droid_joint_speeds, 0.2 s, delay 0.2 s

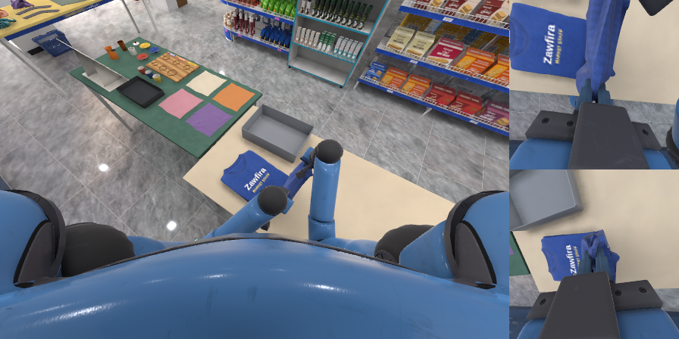R joints 1 0 131 -2 -111 36, 457 -230 308, 34 -4 -94, -59 -79 -18, 12. L joints -60 0 130 -9 -109 17, 301 -100 310, 31 -24 -92, -62 -79 0, 13. Torso joints 838. Base. Head 0 62. Camera 95 0 945, 47 0 -88, 0 -100 0

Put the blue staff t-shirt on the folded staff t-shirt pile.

[0.08, -0.04, 0.06, 0.05, 0.01, -0.05, 0.93, -0.09, 0.03, -0.02, -0.06, -0.03, 0.05, 0.92, 0.000, -0.050, -0.068, 0.00, 0.00, 0.00]
